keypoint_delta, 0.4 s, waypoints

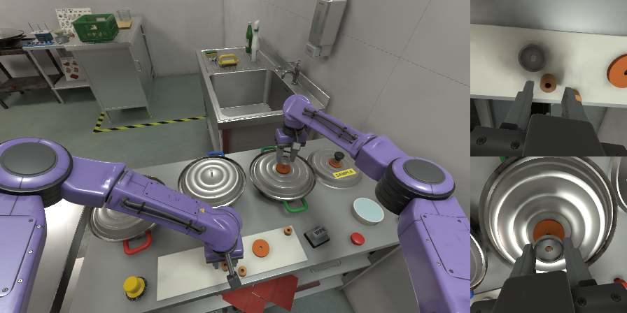R 187 527 534, 0 100 0, 100 0 10, 41. L -29 628 207, 0 100 0, 99 0 13, 42. Base. Camera 684, 0 70 72, 100 0 0

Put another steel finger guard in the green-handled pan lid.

R500529500510499500489499498 L499520501496500504506500497 B500500500
